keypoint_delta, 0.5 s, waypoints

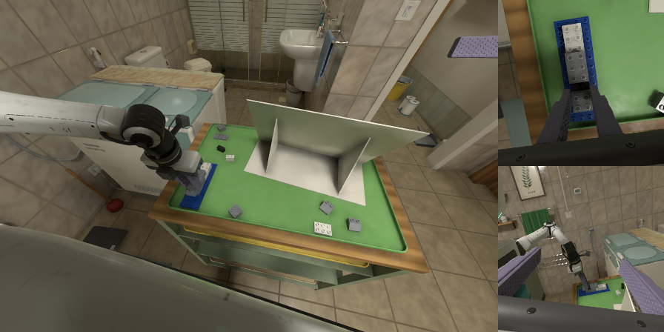R 294 51 223, -97 7 23, 24 34 91, 128. L -180 440 294, 3 98 17, 98 0 -20, 31. Base. Head 15 50. Camera 498, 0 77 64, 100 0 0

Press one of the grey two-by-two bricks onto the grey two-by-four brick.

R500500501500500500499500500 L500500500511500498489500502
